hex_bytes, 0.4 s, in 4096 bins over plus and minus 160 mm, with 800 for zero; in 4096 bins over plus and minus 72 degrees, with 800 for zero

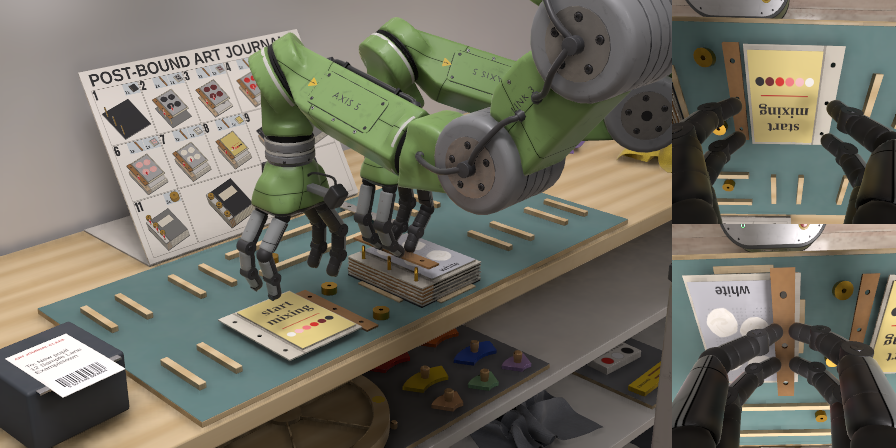R 69 547 1260, 0 100 0, -74 0 -67, 4, tips 18 -8 146, 18 12 146, -18 12 146, -18 -11 146. L -62 540 1153, 0 100 0, -74 0 -67, 76, tips 18 46 147, 18 -46 147, -18 -46 147, -18 46 147. Base. Camera 626, -1 38 92, 100 2 0

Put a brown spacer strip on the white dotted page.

7CC844823800800800FFF80080080080080080080080080080080080080080080080080080063F800800800800800800800800800800800800800800800
